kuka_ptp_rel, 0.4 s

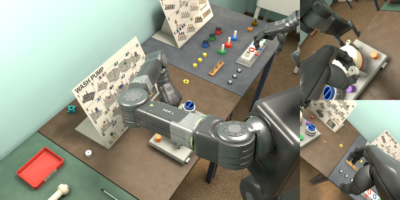R joints 60 65 -39 117 85 -79 6, 420 -250 1143, 0 0 -100, 76 65 0, 62, tips 15 9 124, 24 85 126, 6 85 125, -10 40 66, -22 39 60. L joints 75 32 -87 73 108 -104 -128, 422 191 950, 1 -1 -100, 99 16 0, 17, tips 16 -30 124, 24 -63 125, 7 -61 125, -10 -43 56, -22 -42 51. Torso joints 390. Base. Camera -332 608 1927, 63 -28 -72, -41 -91 1

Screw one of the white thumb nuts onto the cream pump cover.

L: PTP_REL {A1 8.22, A2 -5.35, A3 -14.79, A4 4.00, A5 -4.12, A6 -1.34, A7 -24.78}
L: GRIP(2.1)
L: SET_thumb({thumb_x -1.3, thumb_y 9.2, thumb_z 2.6})
L: SET_index({index_x 2.0, index_y -7.6, index_z 2.4})
L: SET_middle({middle_x 0.0, middle_y -2.2, middle_z 0.8})
